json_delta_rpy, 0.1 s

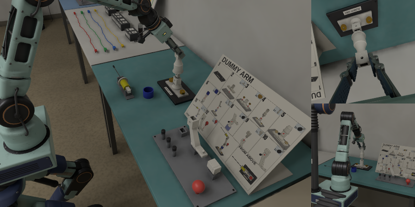R 688 131 213, 62 0 -78, 0 100 0, 32. Base. Camera 203 -707 716, 32 70 -64, 91 -41 0

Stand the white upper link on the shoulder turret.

{"arm": {"position": {"x": -0.4, "y": 0.1, "z": -2.1}, "grip": 0.17}}
